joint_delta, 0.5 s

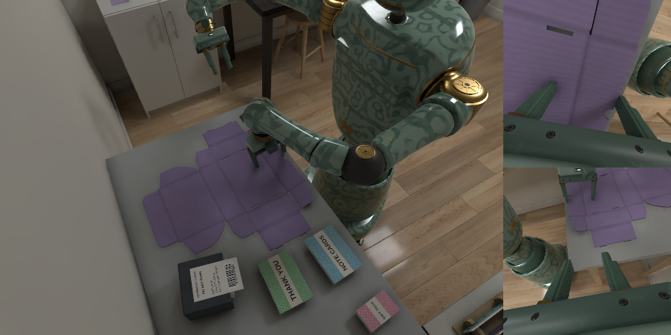R joints 105 73 -88 93 -72 95 -102, 489 -307 157, -2 74 -67, 100 2 -1, 44. L joints 100 11 -94 85 -117 107 -51, 479 8 23, -17 0 -99, -99 -1 17, 91. Torso joints 240. Base. Camera 781 512 799, -24 -52 -82, -89 46 -3

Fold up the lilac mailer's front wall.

R501496500493499503497500 L494449477333586576345495 T499 B500500500
